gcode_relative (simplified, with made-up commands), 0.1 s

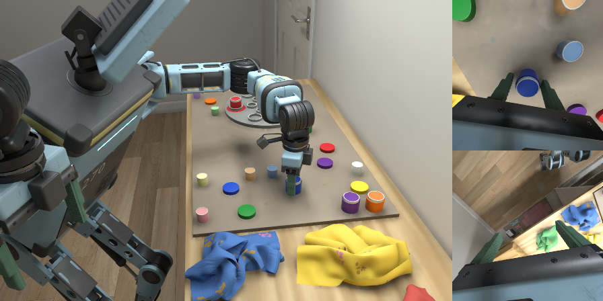R 342 -403 1125, 0 0 -100, 0 100 0, 110. L 566 185 836, 0 0 -100, 1 100 0, 57. Base. Camera 700 -668 1484, -30 79 -53, 95 32 -6

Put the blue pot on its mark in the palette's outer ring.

T2 G91 G1 X0.0 Y0.0 Z0.0 A0.0 B0.0 C0.0 S16.8
